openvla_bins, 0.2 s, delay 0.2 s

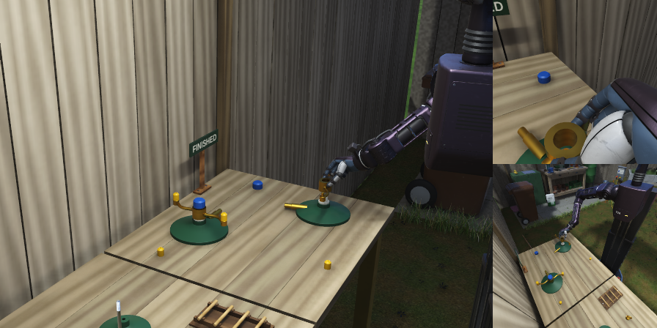R 247 51 1829, -64 75 16, -22 -38 90, 22, tips 12 15 105, 12 61 105, 5 38 53, -8 36 47, -19 35 43. Base. Camera 849, 3 -92 -38

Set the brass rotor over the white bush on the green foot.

127 135 131 128 128 128 22 128 126 129 128 130 129 128 128 128 128 128 128 128 128 128 128 128 128
